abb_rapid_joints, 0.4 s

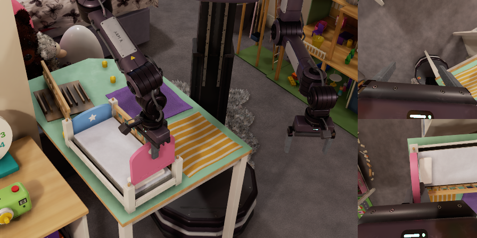R joints 66 36 -88 72 -72 -13 -6, 515 -213 939, -2 2 -100, -77 -64 0, 12. L joints 0 -1 6 94 2 -93 -8, 450 265 908, 0 -1 -100, 0 -100 1, 110. Torso joints 917. Base. Camera 1531 -169 1964, -75 2 -66, 0 100 4
T_ROB_R: MoveAbsJ [65.5,36.0,-87.7,72.2,-72.2,-13.2,-6.2], vmax, fine, tool0;
T_ROB_R: g_MoveTo 11.7;
T_ROB_L: MoveAbsJ [-0.4,-0.5,6.4,93.9,1.7,-93.4,-8.2], vmax, fine, tool0;
T_ROB_L: g_MoveTo 110.0;
Set_torso [916.5];
Set_base [0.0,0.0,0.0];

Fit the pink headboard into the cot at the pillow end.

T_ROB_R: MoveAbsJ [63.3,34.6,-89.1,70.6,-68.6,-15.5,-6.8], vmax, fine, tool0;
T_ROB_R: g_MoveTo 0.0;
